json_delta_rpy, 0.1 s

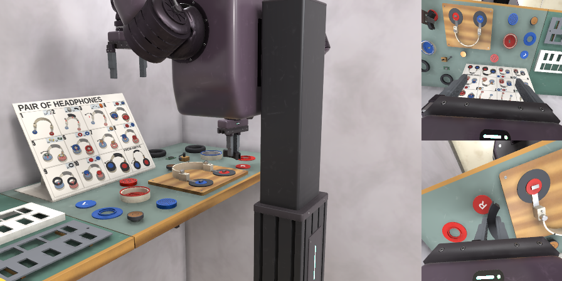R 275 -388 55, 0 0 -100, 25 97 0, 17. L 440 -58 342, 0 0 -100, 0 100 0, 110. Base. Camera -443 804 375, 55 -81 -20, -83 -56 -1

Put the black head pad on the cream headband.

{"right": {"position": {"x": 9.0, "y": 14.5, "z": 2.8}, "rotation": {"roll": 0.1, "pitch": -0.1, "yaw": 10.9}, "grip": 0.00}}
